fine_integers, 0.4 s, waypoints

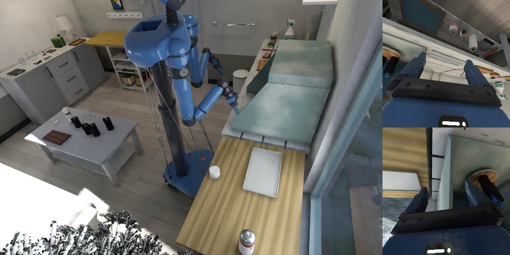R 397 -93 1090, 40 2 -91, -6 100 0, 89. L 288 541 1050, 57 0 -82, 0 100 0, 94. Base. Camera 318 -1286 1993, -16 73 -66, 99 11 -12
39668,-9290,108993,-780,27240,174,8909,28791,54092,105049,-3,25390,-36,9400,0,0,0

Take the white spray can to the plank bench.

40557,-19031,107420,-712,27296,82,8899,28805,54104,105038,-18,25496,13,9400,-47,22,3
